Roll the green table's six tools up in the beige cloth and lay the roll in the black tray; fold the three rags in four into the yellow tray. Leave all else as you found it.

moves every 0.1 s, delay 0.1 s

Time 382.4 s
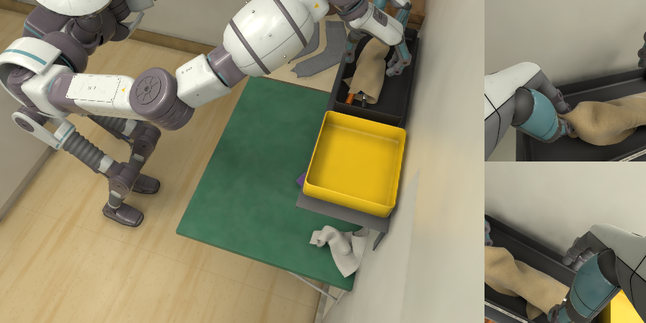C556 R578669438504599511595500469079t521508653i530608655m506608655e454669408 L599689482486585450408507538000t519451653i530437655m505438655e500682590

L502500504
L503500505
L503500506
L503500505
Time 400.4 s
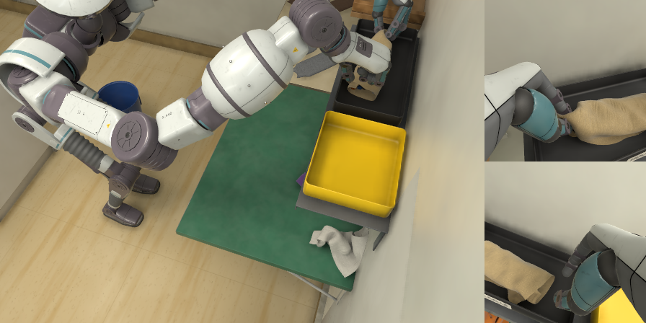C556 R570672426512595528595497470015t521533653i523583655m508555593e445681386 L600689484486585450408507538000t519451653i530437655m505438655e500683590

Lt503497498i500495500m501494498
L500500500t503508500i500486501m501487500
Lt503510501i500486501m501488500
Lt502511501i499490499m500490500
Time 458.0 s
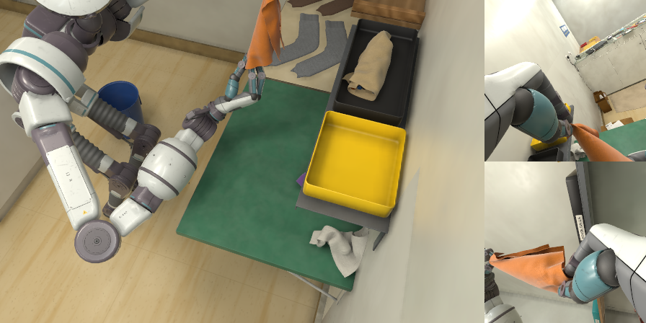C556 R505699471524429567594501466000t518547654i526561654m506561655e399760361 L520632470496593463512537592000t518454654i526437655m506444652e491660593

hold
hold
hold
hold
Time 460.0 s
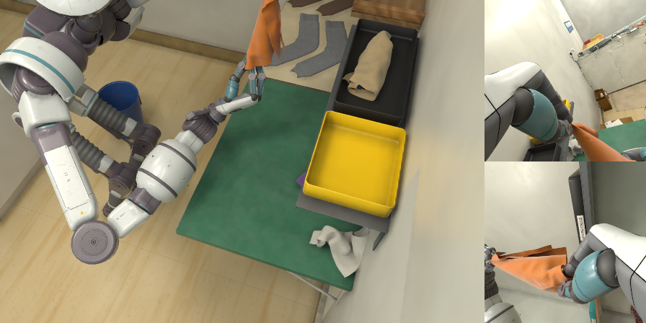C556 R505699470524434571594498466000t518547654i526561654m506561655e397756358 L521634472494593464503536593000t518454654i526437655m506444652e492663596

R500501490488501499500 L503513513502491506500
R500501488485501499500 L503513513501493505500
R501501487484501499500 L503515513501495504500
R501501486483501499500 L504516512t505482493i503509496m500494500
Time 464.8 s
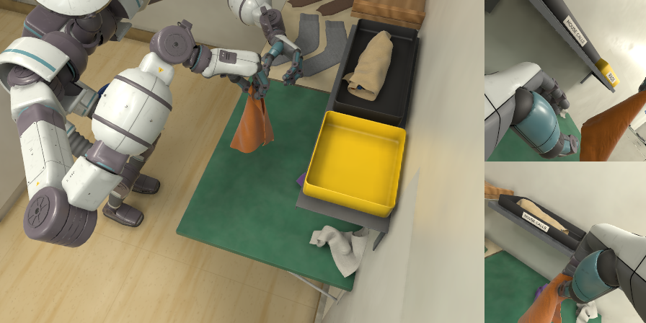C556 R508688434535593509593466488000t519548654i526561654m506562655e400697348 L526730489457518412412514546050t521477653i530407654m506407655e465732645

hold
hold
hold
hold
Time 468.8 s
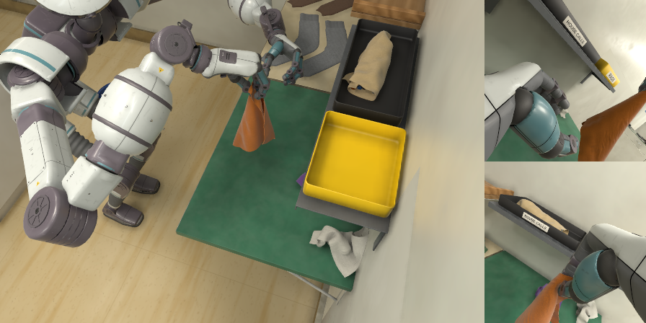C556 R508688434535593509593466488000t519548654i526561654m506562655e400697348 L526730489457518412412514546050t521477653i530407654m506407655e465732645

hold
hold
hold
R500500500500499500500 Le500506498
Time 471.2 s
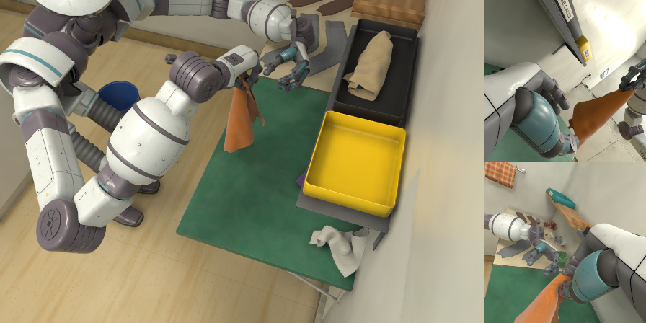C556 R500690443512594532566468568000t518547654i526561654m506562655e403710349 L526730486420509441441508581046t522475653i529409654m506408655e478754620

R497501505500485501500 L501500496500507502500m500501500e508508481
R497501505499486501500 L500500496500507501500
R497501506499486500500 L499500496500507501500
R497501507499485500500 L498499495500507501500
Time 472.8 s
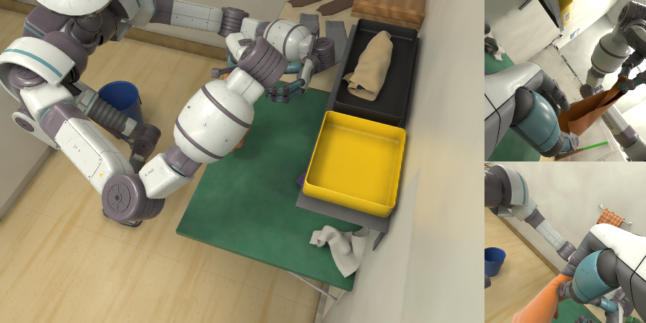C556 R492691455482595525483472594000t517548654i526561654m505562655e435714371 L519729477402502480480502598043t522474653i529411654m506410655e490757591

R497501507499486500500 L495500492501507501500i500499500e504503482
R497501506499488500500 L495500493501506500500t500499500i501500500m500501500e503504483
R497501506499489501500 L495500493501505500500e503501486
R498500504499491500500 L495499494500505501500i500501500e503498489
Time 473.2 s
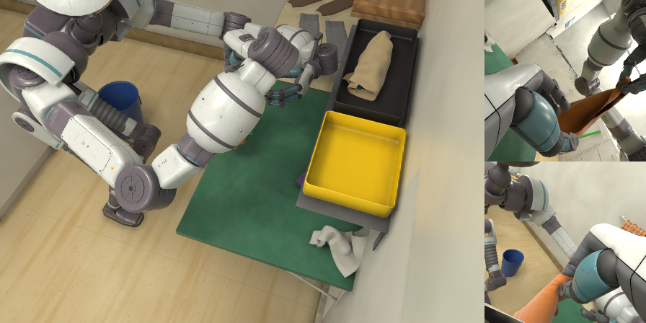C556 R491692457478595520466473590000t517548654i526561654m505562655e440713377 L517729474401502489489501599042t522473653i530411654m506411655e492758584

R499501504499493500500 L496500495500505501500e503499490
R499500502499495500500 L497500496501504500500
R499500501 L498500496501503500500
R499499501500498500500 L498499497
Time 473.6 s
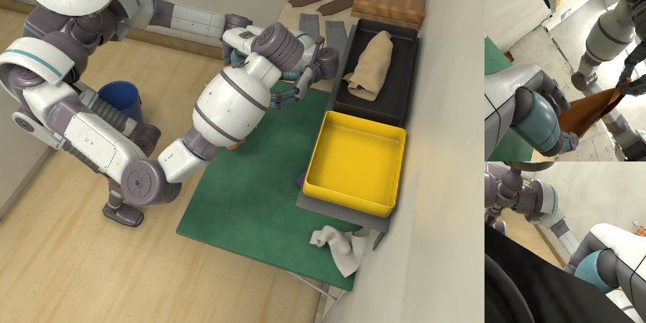C556 R491692458476596518459474587000t517548654i526561654m505562655e443713380 L516728473400501495495500600041t522473653i530412654m506411655e493757581

R499500501500499500500 L498500498
hold
hold
hold
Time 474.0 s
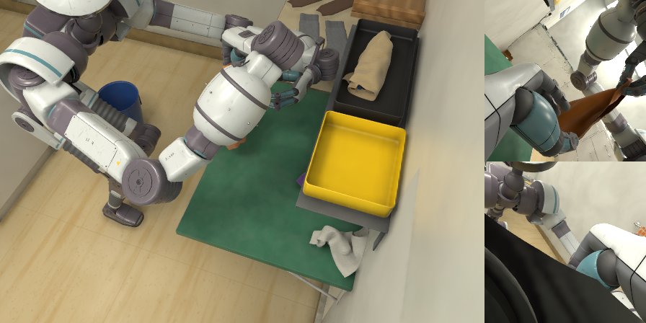C556 R490692459476596517459474587000t517548654i526561654m505562655e443713380 L515728472400501495495500600041t522473653i530412654m506411655e493757580

hold
hold
hold
hold
hold
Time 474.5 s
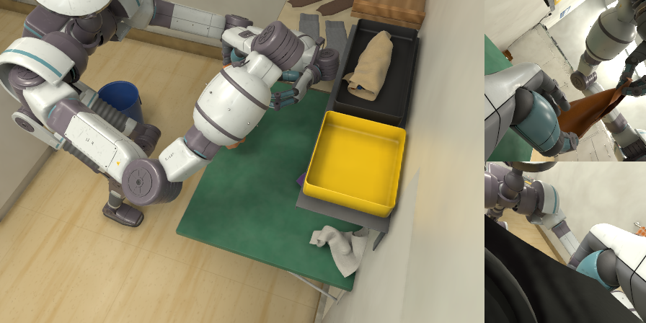C556 R490692459476596517459474587000t517548654i526561654m505562655e443713380 L515728472400501495495500600041t522473653i530412654m506411655e493757580

hold
hold
hold
hold
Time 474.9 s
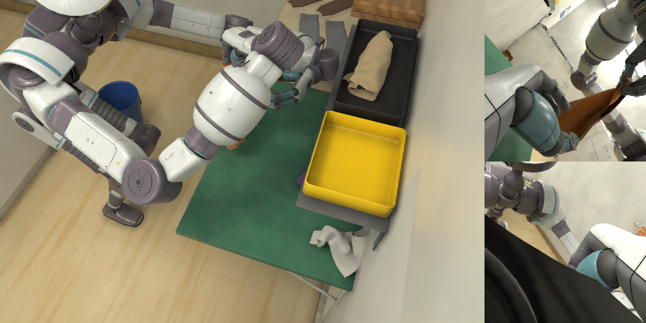C556 R490692459476596517459474587000t517548654i526561654m505562655e443713380 L515728472400501495495500600041t522473653i530412654m506411655e493757580

hold
hold
hold
hold
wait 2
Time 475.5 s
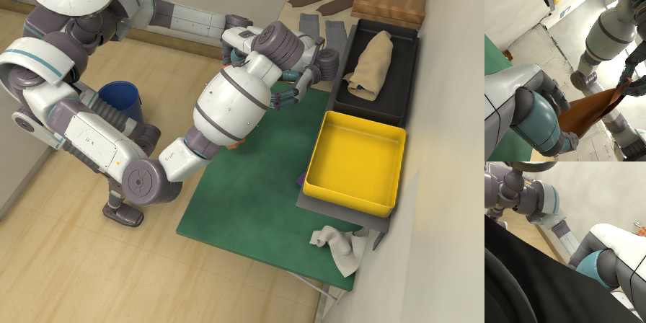C556 R490692459476596517459474587000t517548654i526561654m505562655e443713380 L515728472400501495495500600041t522473653i530412654m506411655e493757580

hold
L499501502500499500500
L498501503500497500500
L497502505500495500500
L497501505500494500500
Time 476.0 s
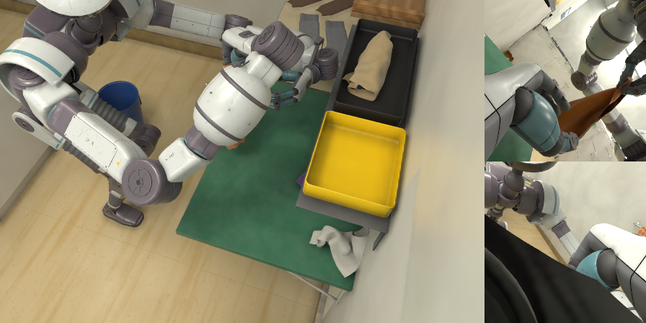C556 R490692459476596518459474587000t517548654i526561654m505562655e443713380 L515729473400501493493500600041t522473653i530412654m506411655e492758584

L497502506500493500500
L496502506500493500500
L496503506500492501500
L496502506500492501500
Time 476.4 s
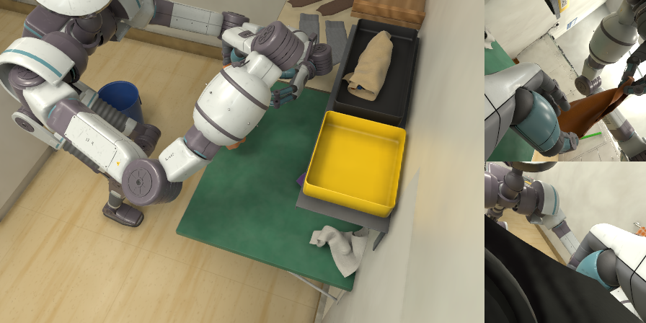C556 R490692459476596518459474587000t517548654i526561654m505562655e443713380 L513730475401501483483500599041t522473653i530412654m506411655e488761592

L497503506500492500500
L496502506500493500500
L496503506500493500500
L497502505500494500500
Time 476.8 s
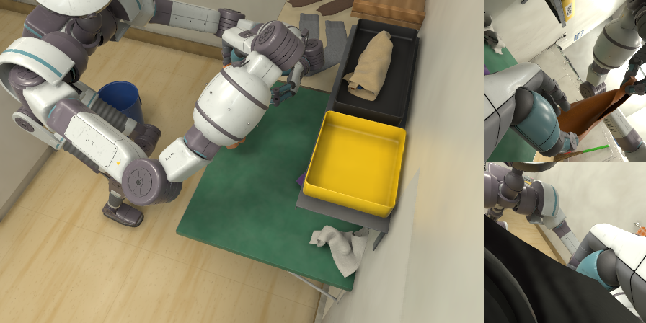C556 R490692459476596518459474587000t517548654i526561654m505562655e443713380 L512731477404501473473500596041t522473653i530412654m506411655e484763600

L497502505500495500500
L497502503500496500500e494499513
L499502502500497500500
hold
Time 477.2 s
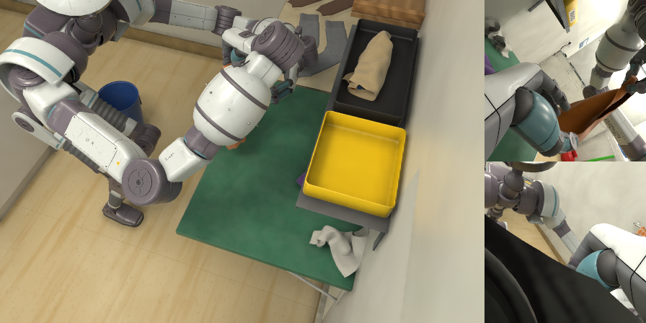C556 R490692459476596518459474587000t517548654i526561654m505562655e443713380 L511732478406501466466500594041t522473653i530412654m506411655e482763605

hold
hold
L498499501
L495498501500499500500
L492498502500498500500
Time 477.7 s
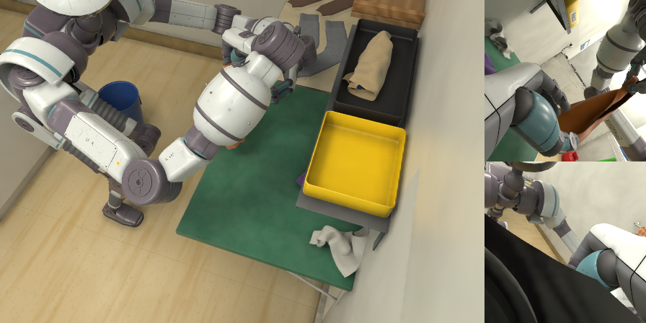C556 R490692459476596518459474587000t517548654i526561654m505562655e443713380 L510731478406501465465500594041t522473653i530412654m506411655e481763606

L489497503500497500500
L487497503
L486497503500498500500
L487498503500498501500
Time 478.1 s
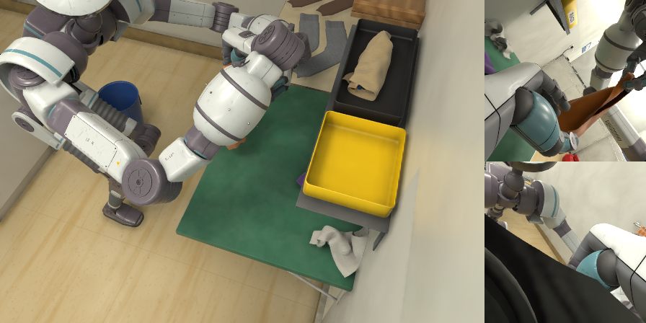C556 R490692459476596518459474587000t517548654i526561654m505562655e443713380 L505730479407501462462500593041t522473653i530412654m506411655e478763611

L488498502
L488499500
L488499499
L488500497e497499506
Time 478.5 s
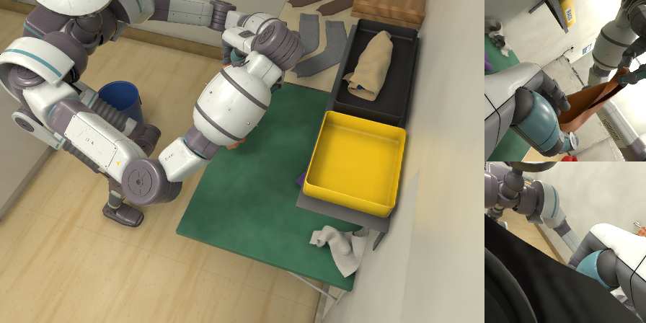C556 R490692459476596518459474587000t517548654i526561654m505562655e443713380 L500730480408500461461500592041t522473653i530412654m506411655e476764614

L488500496
L487500495
L486500494
L487500493
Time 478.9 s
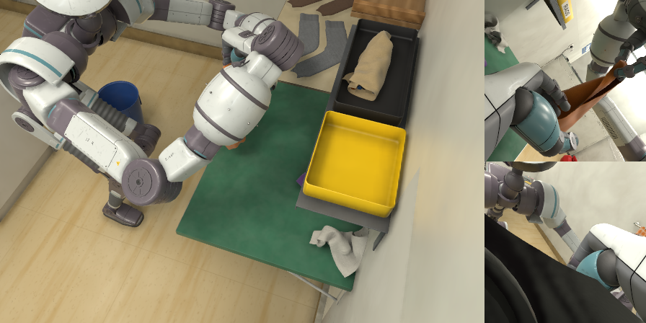C556 R490692459476596518459474587000t517548654i526561654m505562655e443713380 L495729478408500461461500592041t522473653i530412654m506411655e475764615

L488500493
L489500494
L491500495
L494500496
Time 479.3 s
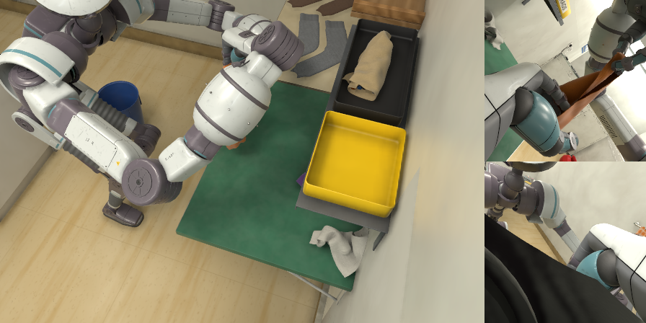C556 R490692459476596517459474587000t517548654i526561654m505562655e443713380 L490729475408500461461500592041t522473653i530412654m506411655e475765615

L496500497
L498500499
hold
hold
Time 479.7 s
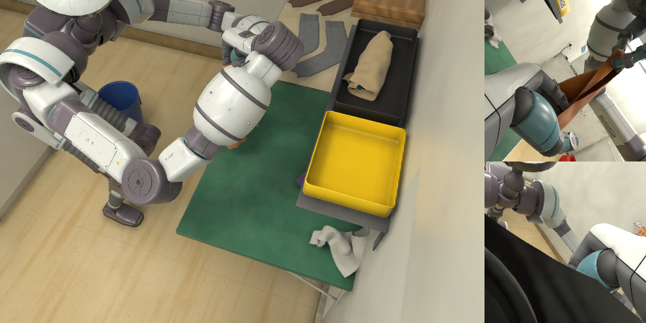C556 R490692459476596517459474587000t517548654i526561654m505562655e443713380 L489729474408500461461500592041t522473653i530412654m506411655e475765615

hold
hold
hold
L499500499t500499500
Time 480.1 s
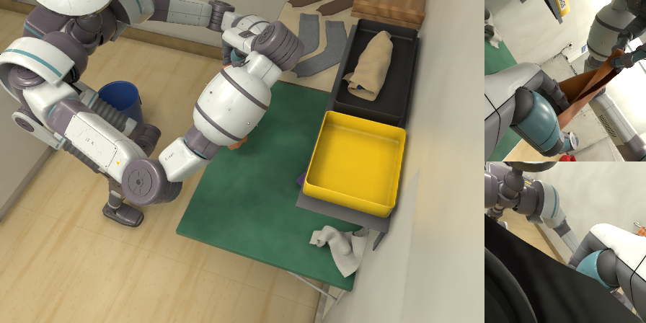C556 R490692459476596517459474587000t517548654i526561654m505562655e443713380 L489729474408500461461500592041t522473653i530412654m506411655e475765615

L498500499t500495499i500502500m500502500
L498500498t499498500i500501500
L498500498t499496500i500504500m500504500
L498500497t500496500i500504500m500505500
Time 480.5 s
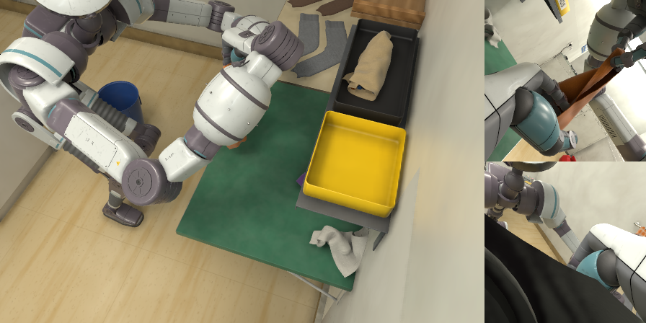C556 R490692459476596517459474587000t517548654i526561654m505562655e443713380 L488729474408500461461500592037t521470653i530413654m506413655e475765614

L498500497i500504500m500505500
L499500497t500496500i500504500m500505500
L500500498t500496500i500504500m500505500
L500500497i500504500m500505500
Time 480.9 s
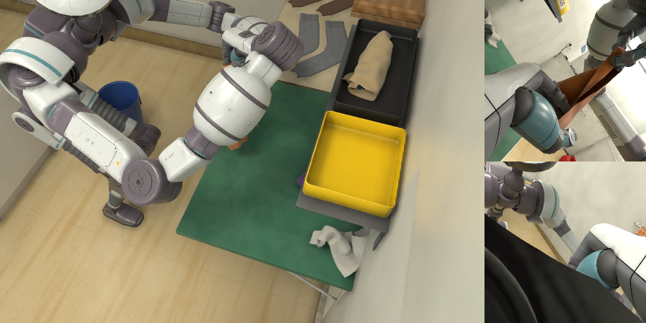C556 R490692459476596517459474587000t517548654i526561654m505562655e443713380 L487729473408500461461500592026t522465653i530418654m506420655e475765614

L501500497t500496500i500504500m500505500
L501500497t500496500i500504500m499505500
L502500497t500496500i500504500m499505500
L501500497t500496500i500504500m500505500
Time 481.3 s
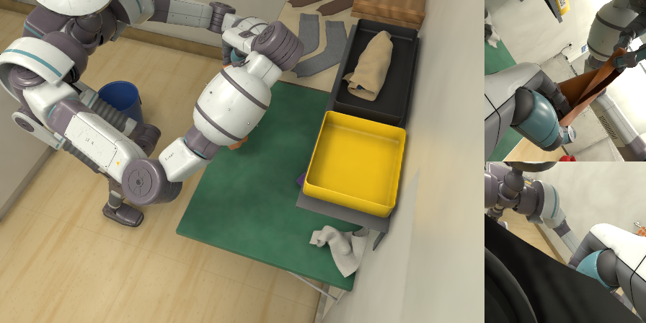C556 R490692459476596517459474587000t517548654i526561654m505562655e443713380 L488729471408500461461500592016t522461653i530423654m506426655e476766612

L501499497t500496500i500504500m500505500
L501499498t499496500i500504500m500506500e502497500
L502500498t499496500i500505500m500506500
Lt500495500i500505500m500506500
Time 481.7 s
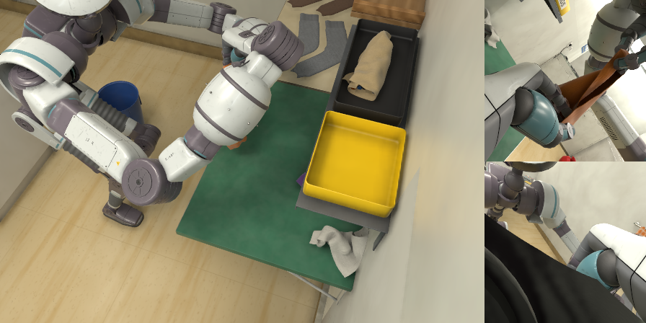C556 R490692459476596517459474587000t517548654i526561654m505562655e443713380 L489729470408500461461500592006t521456653i529428655m506432655e476765612

Lt500495500i500505500m500506500
L500500499t500495500i500505500m500506500
Lt500495500i500505500
L500500500t500495500i500506500
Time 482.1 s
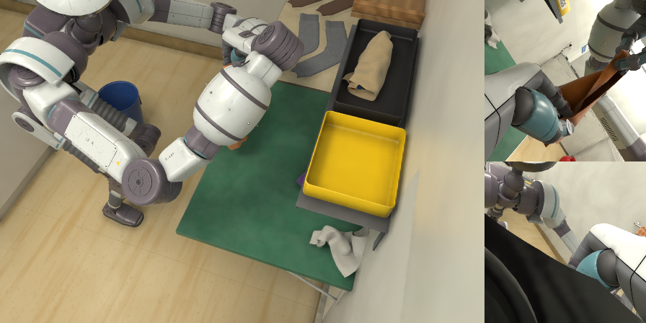C556 R490692459476596517459474587000t517548654i526561654m505562655e443713380 L489729470408500461461500592000t521453654i530433655m505438656e477765611

Lt500493499i500507499
Lt501490497i500507498m501504498
Lt502479493i499514495m501507496
Lt503470488i499520491m501510494
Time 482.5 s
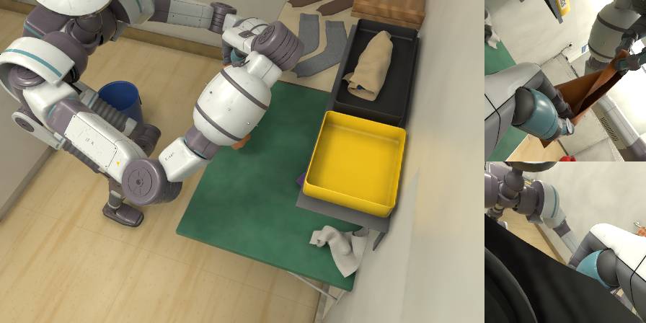C556 R490692459476596517459474587000t517548654i526561654m505562655e443713380 L489729470408500461461500592000t521452654i530434656m506439655e477765611

Lt503469487
Lt504470488
hold
hold
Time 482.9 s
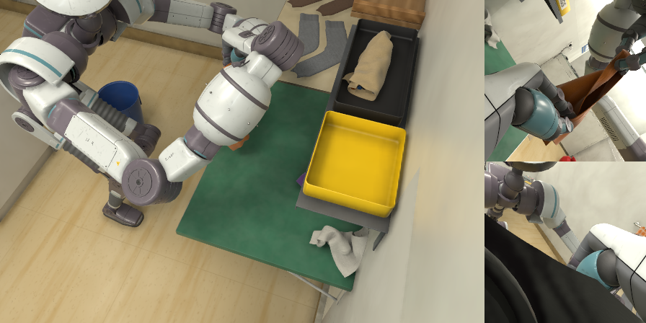C556 R490692459476596517459474587000t517548654i526561654m505562655e443713380 L489729470408500461461500592000t521449653i533437655m505439655e477765611

hold
hold
hold
hold
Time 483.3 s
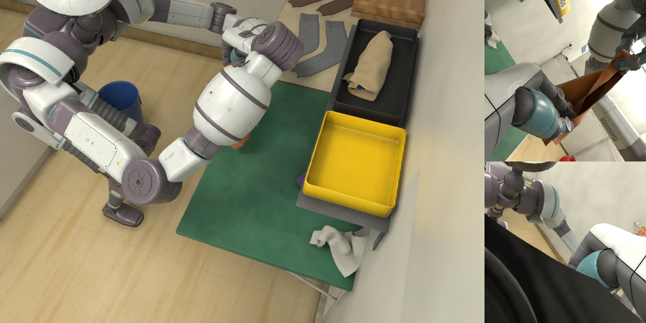C556 R490692459476596517459474587000t517548654i526561654m505562655e443713380 L489729470408500461461500592000t521449653i534437655m505439655e477765611

hold
hold
hold
hold
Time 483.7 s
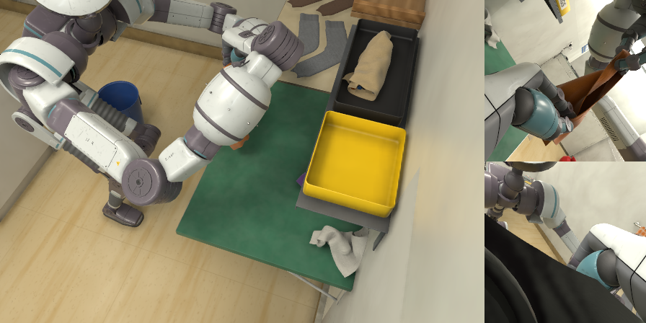C556 R490692459476596517459474587000t517548654i526561654m505562655e443713380 L489729470408500461461500592000t521449653i534437655m505439655e477765611

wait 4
R500500499500501500500 L500500500500499499500
R500500499500502500500
R500500498500504500500 L501499500500499498500
R500500498500505500500 L501499500500499498500
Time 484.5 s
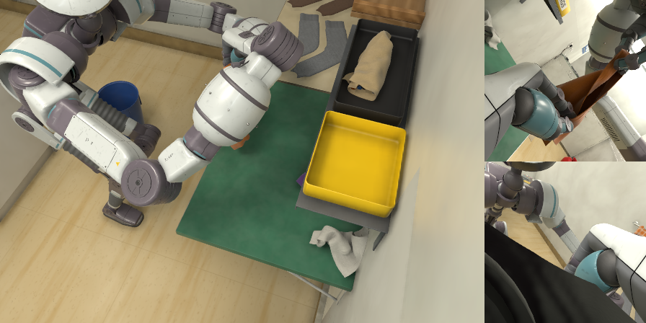C556 R490692458477596518460474588000t517548654i526561654m505562655e442713379 L489729470408501460460500592000t521449653i534437655m505439655e476765612

R500501497501507500500e490500489 L502498501501498497500
R499501496501509500500 L502499501501497496500
R499501495501511500500 L502498501501497496500
R499501495501512500500 L502498501501496495500
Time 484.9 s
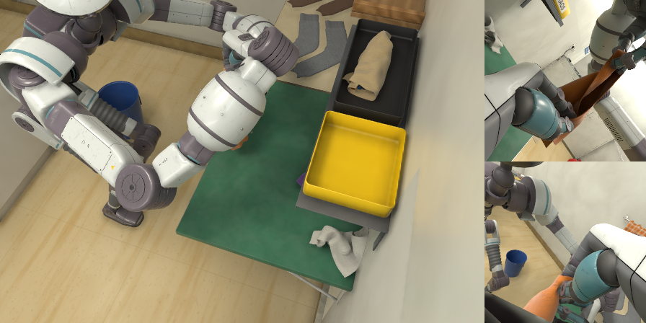C556 R490692457479595521471473592000t517548654i526561654m505562655e438713374 L490729470410506457457501590000t521449653i534437655m505439655e477763614

R500502495501514500500 L503498501502496495500
R500502495501515500500 L502498501502496494500
R499502494501516500500 L502498501502496494500
R498501493501516499500 L503497501502495493500
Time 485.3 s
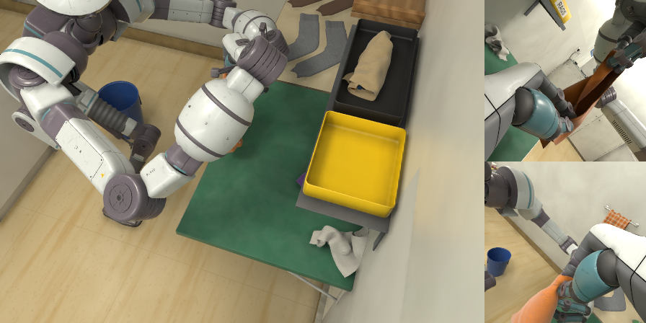C556 R490693455483595526490472596000t518548654i526561654m505562655e430715367 L491729470413514453452503588000t521449653i534437655m505439655e477759617

R498501493501517499500e474501479 L503497501502495493500
R499502494501518500500e473499479 L502497502502495493500
R499502493501518500500 L503497502502495493500
R499503493501518500500 L503497501502494493500
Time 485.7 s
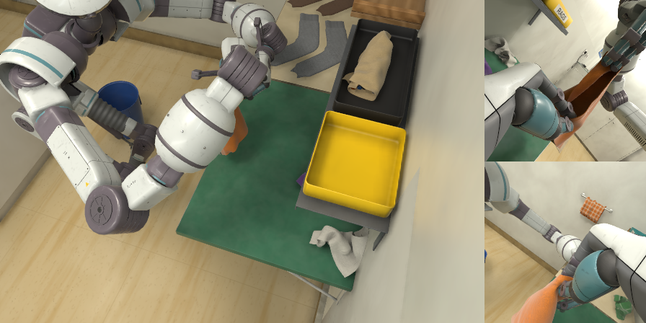C556 R490694453490595530513472595000t518548654i526561654m505562655e420715359 L492728471419524447447505584000t521449653i534437655m505439655e477754620

R498503493501518500500 L502497501502494493500
R498503493501518500500 L503497501502494492500
R498502494501518499500 L503496501502495492500
R499502494501518499500e472495485 L502497501503495493500e501483510
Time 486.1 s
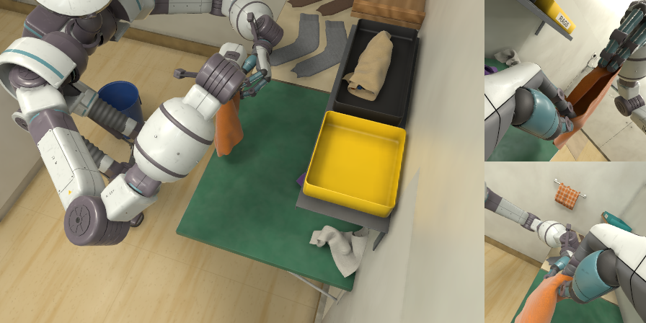C556 R490695450498595532537471588000t518548654i526561654m505562655e409715353 L494727471426534441441509580000t521449653i534437655m505440654e477749624

R499503494500518500500 L502497502503494493500
R498502494500517500500 L502496502502494493500
R498503495501516499500 L502497501502495493500
R499503495501515499500 L502497501503495494500
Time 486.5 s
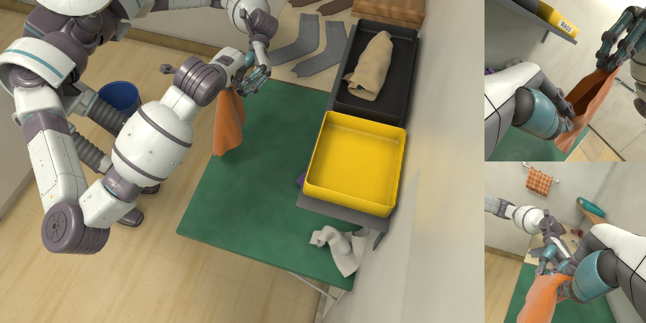C556 R490696448506595531558471576000t518548654i526561654m505562655e399713348 L495726471435543437435512575000t521448653i534437655m505440654e477743628

R499504494500515500500 L502497500503494494500
R499504495500515500500 L502496501503494494500
R499504495500515500500 L502495501504494493500
R498505495499516500500e482491493 L502494501505493493500
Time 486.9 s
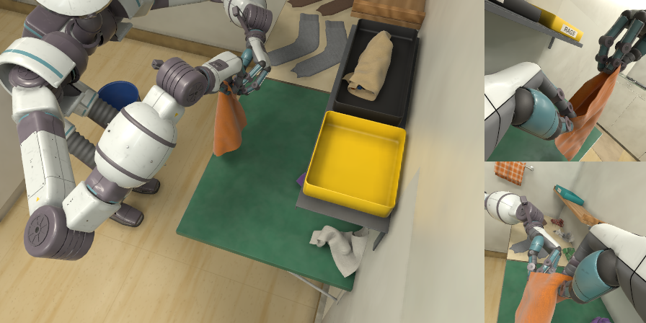C556 R490698445513595530573471562000t518548654i526561654m505562655e392711345 L497725472444551434431515571000t521448653i534437655m505440654e477737630

R498506494499517500500e483490494 L501494501506492493500
R498507494499517500500e485491495 L501494501507491493500
R499507494499517500500 L501493500507491493500
R499508494499518500500 L502492500507491493500
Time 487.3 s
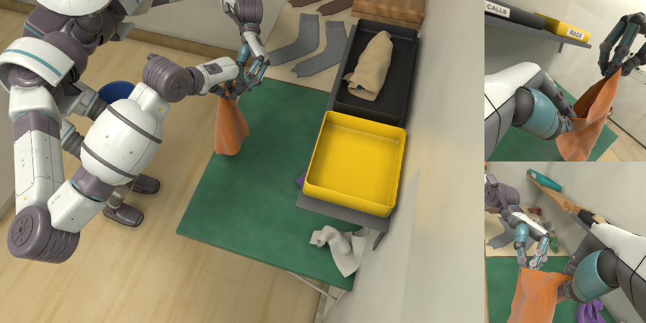C556 R489701443519595525586472543000t518548654i526562654m505562655e386707343 L498723472458562434425516563000t521448653i534437655m505440654e478730632

R499509494498518501500 L503493500508491493500
R499509493498518501500 L502492500508491493500
R499508494498517500500 L502492500508490493500
R499509494499517500500 L501492500508490493500
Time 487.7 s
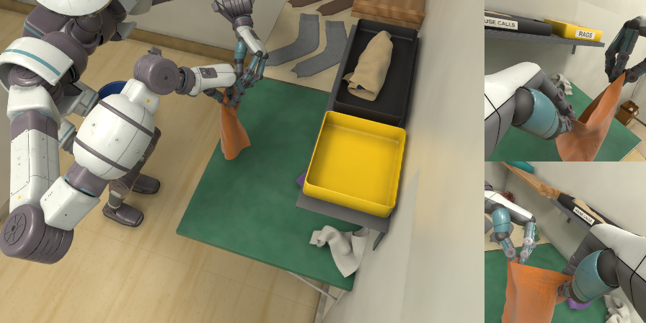C556 R489704440524596517594473520000t519548654i526562654m505561655e385706342 L500720472473572436418518555000t521448653i534436655m505440654e481725629

R499509494499517500500 L501492500508491493500
R499508494498517500500 L501493500508491493500e511485488
R499508495498516501500 L502493499508491493500
R500508496498515501500 L502492499507491494500
